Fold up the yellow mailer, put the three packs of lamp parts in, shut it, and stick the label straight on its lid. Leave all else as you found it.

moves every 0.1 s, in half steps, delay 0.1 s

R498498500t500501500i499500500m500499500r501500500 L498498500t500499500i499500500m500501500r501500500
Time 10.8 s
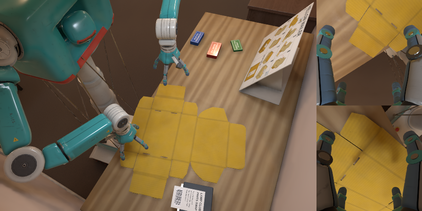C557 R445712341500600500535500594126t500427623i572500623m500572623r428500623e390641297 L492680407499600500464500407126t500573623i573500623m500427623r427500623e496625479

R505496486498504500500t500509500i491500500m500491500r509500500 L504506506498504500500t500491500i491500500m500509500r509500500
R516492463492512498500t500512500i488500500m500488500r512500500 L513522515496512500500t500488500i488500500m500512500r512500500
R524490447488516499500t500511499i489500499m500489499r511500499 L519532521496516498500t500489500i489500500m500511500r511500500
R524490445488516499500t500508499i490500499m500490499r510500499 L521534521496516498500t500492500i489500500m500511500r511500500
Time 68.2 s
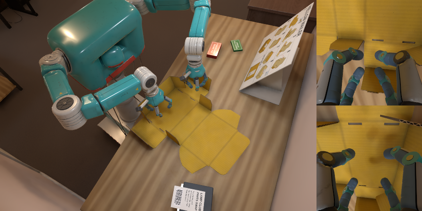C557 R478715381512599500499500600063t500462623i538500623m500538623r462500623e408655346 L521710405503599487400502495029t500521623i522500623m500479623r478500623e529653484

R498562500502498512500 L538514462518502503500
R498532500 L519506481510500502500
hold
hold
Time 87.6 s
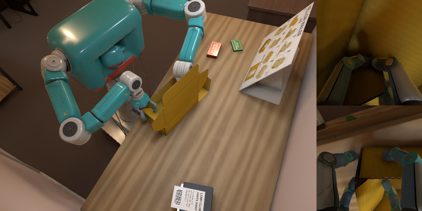C557 R458725384511599490599489504061t500466623i535500622m500540623r466500622e398684342 L509732402508599493410504456004t500508623i506500621m500490622r493500623e525662474

R490512500
R490512500
R490512500500500502500
R490512502500498502500
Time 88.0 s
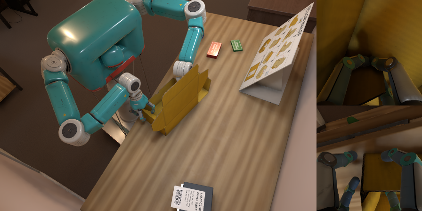C557 R456727384511599490599489504058t500466623i533500622m500537623r467500622e397686341 L509732402508599493410504456004t500507623i506500621m500490622r493500623e525662474

R490510502500494502500
hold
hold
hold
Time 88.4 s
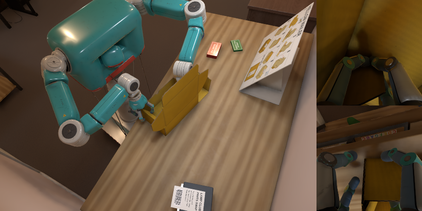C557 R455729385511599491599489507060t500466623i533500622m500539623r467500622e396687341 L509732402508599493410504456004t500507623i506500621m500490622r493500623e525662474

R498502496500500502500
hold
hold
hold
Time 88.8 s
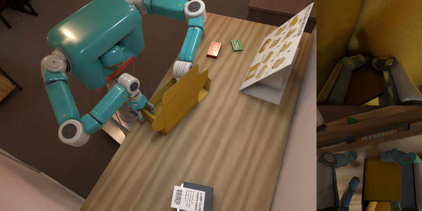C557 R455729385511599491599490507059t500466623i533500622m500539623r467500622e396687341 L509732402508599493410504456004t500507623i506500621m500490622r493500623e525662474

hold
hold
hold
hold
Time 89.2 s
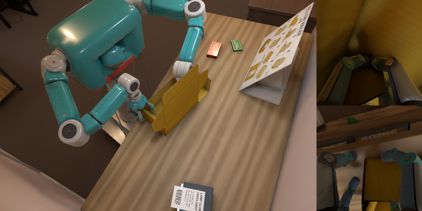C557 R455729385511599491599490507059t500466623i533500622m500539623r467500622e396687341 L509732402508599493410504456004t500507623i506500621m500490622r493500623e525662474

hold
hold
hold
hold
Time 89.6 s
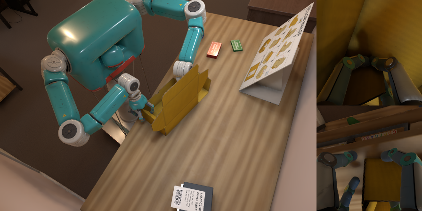C557 R455729385511599491599490507059t500466623i533500622m500539623r467500622e396687341 L509732402508599493410504456004t500507623i506500621m500490622r493500623e525662474

hold
hold
hold
hold
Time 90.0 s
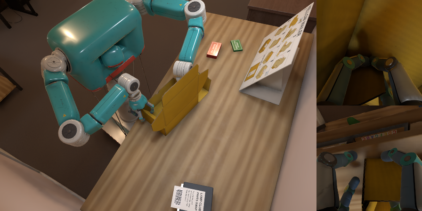C557 R455729385511599491599490507059t500466623i533500622m500539623r467500622e396687341 L509732402508599493410504456004t500507623i506500621m500490622r493500623e525662474

hold
hold
hold
hold
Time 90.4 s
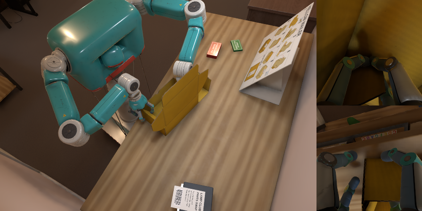C557 R455729385511599491599490507059t500466623i533500622m500539623r467500622e396687341 L509732402508599493410504456004t500507623i506500621m500490622r493500623e525662474

hold
hold
hold
hold
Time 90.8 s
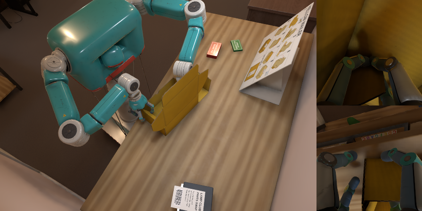C557 R455729385511599491599490507059t500466623i533500622m500539623r467500622e396687341 L509732402508599493410504456004t500507623i506500621m500490622r493500623e525662474

hold
hold
hold
hold
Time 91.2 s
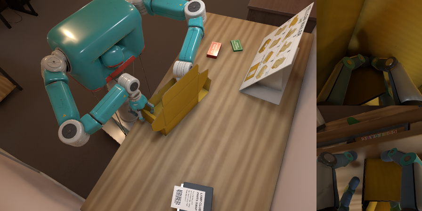C557 R455729385511599491599490507059t500466623i533500622m500539623r467500622e396687341 L509732402508599493410504456004t500507623i506500621m500490622r493500623e525662474

hold
hold
hold
hold
hold
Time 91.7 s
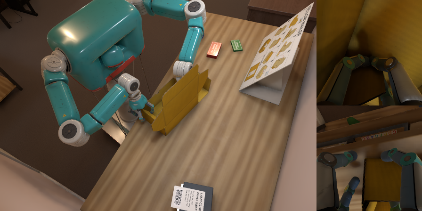C557 R455729385511599491599490507059t500466623i533500622m500539623r467500622e396687341 L509732402508599493410504456004t500507623i506500621m500490622r493500623e525662474

hold
hold
hold
hold
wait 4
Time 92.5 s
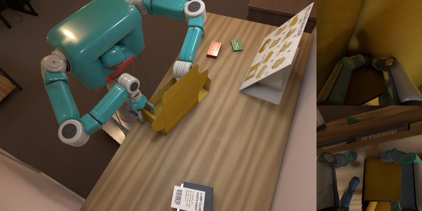C557 R455729385511599491599490507059t500466623i533500622m500539623r467500622e396687341 L509732402508599493410504456004t500507623i506500621m500490622r493500623e525662474

hold
hold
hold
hold
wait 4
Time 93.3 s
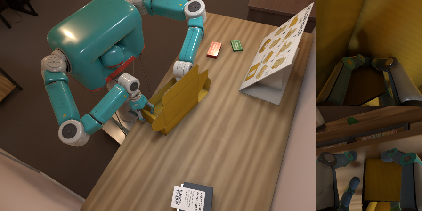C557 R455729385511599491599490507059t500466623i533500622m500539623r467500622e396687341 L509732402508599493410504456004t500507623i506500621m500490622r493500623e525662474

hold
hold
hold
hold
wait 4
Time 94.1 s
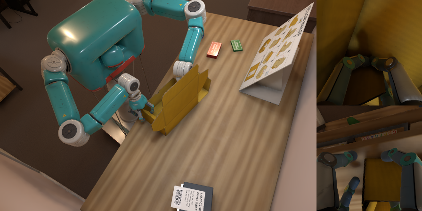C557 R455729385511599491599490507059t500466623i533500622m500539623r467500622e396687341 L509732402508599493410504456004t500507623i506500621m500490622r493500623e525662474

hold
hold
hold
hold
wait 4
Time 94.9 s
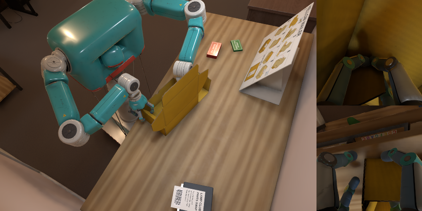C557 R455729385511599491599490507059t500466623i533500622m500539623r467500622e396687341 L509732402508599493410504456004t500507623i506500621m500490622r493500623e525662474

hold
hold
hold
hold
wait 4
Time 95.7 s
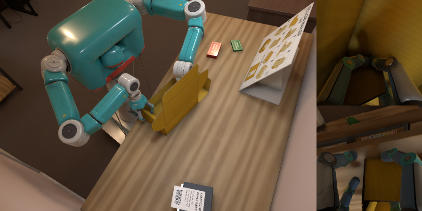C557 R455729385511599491599490507059t500466623i533500622m500539623r467500622e396687341 L509732402508599493410504456004t500507623i506500621m500490622r493500623e525662474

hold
hold
hold
hold
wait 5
